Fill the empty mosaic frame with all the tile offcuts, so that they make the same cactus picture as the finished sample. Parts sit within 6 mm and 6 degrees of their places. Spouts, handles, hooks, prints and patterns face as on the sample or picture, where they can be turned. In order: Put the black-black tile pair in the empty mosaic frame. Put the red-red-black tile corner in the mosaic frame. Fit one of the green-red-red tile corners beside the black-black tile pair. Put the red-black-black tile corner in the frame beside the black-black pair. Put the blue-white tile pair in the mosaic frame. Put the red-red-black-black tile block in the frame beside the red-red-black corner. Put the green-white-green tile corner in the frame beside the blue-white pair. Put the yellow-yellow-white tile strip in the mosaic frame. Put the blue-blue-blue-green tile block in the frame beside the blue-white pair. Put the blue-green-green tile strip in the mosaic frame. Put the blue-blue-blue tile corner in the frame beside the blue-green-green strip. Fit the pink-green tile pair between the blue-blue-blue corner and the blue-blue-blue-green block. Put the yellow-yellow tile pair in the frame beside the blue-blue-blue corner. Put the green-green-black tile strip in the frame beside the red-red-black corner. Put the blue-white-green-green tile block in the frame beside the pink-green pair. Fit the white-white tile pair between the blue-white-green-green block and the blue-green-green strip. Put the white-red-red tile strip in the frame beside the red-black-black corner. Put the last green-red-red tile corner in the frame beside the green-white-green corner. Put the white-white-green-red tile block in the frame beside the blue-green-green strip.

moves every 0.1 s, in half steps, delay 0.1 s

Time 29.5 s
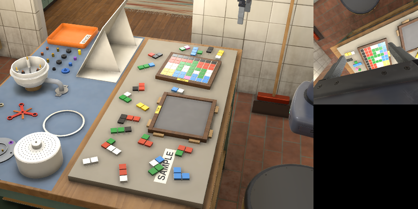C538 R587679627499600501460500408110e659609583

hold
B505501504
B518503514
R497500501 B533505526
B544508534
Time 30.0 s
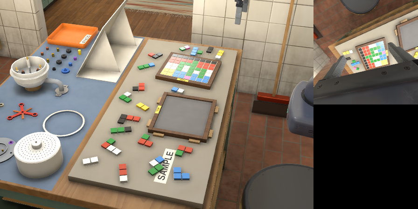C538 R579679625499600501464500407110e651609584

B548509537
B543508534
B530505524
B514502511
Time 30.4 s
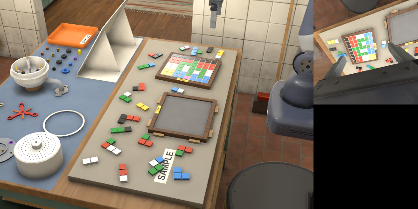C538 R556680619500600500472500404110e635609585

hold
hold
hold
R497502501
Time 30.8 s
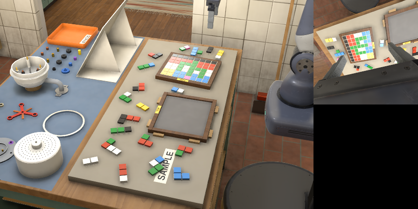C538 R555679619499600501473500404110e632609585

hold
hold
R504510515500500500460
R506524531500500500460
R508540550500502500460
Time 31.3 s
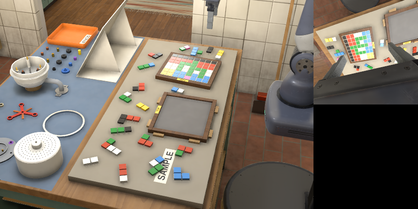C538 R555680620499600501473500404110e631610585

R510550561500502500462
R511560573500502500500
R513564578500504500500
R514564581
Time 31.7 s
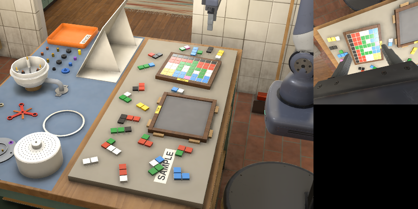C538 R557693635500600500472500404070e625611592

R514564581500504500500
R513564580
R513564580502502501500
R513564578502504501500
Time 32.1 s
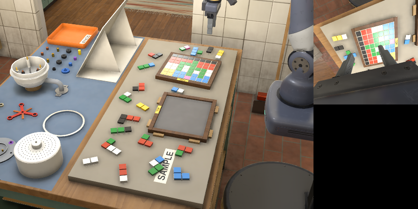C538 R560707653500600499469499405064e617615603

R513566580
R512566582500504500500
R513564580
R513564578503502499500
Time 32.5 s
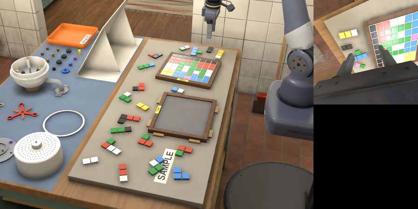C538 R562722670500600499467499406064e610622617

R513566578503504499500
R511562568
R509556554500502500500
R506546531
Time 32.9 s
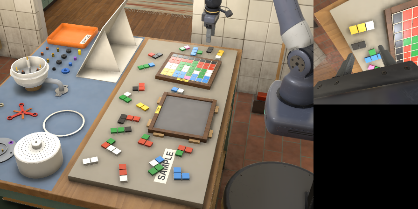C538 R565736686500600500465500406064e606632630

R503534512
R503518503
hold
hold
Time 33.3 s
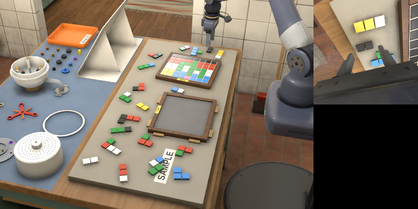C538 R566742689501600499465500406064e605635633

hold
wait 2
R501496498
hold
hold
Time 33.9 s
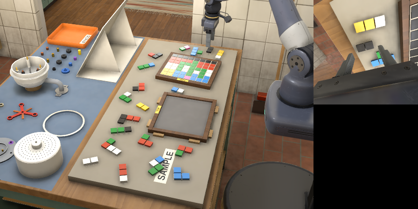C538 R566742689500600500465500406064e605634633

hold
R504510500
R506522501
R504524500
R503520499499502502500
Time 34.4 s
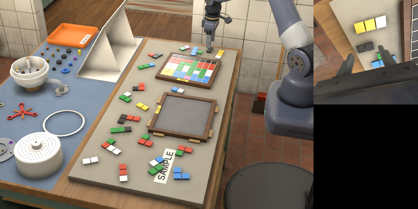C538 R566744690500600500465500406064e604635634

R503512499
R503502499500500500500
hold
hold
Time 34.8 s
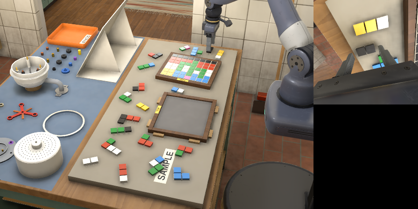C538 R566747690500600499464499407064e604637635

R500508500
R500516500
R500518500
R501516498
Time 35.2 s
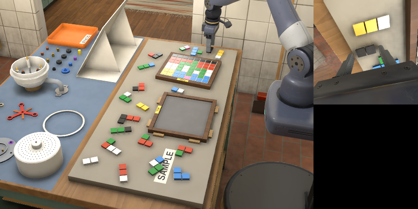C538 R566750690500600499464499407064e603637636

R501510498
R501504498
hold
R501500498500500500484
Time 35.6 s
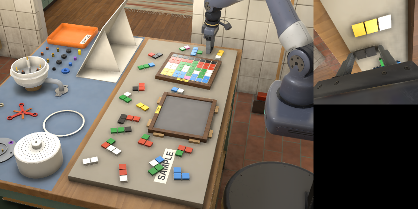C538 R566752690500600499464499407064e603639636

hold
hold
R502498501
hold
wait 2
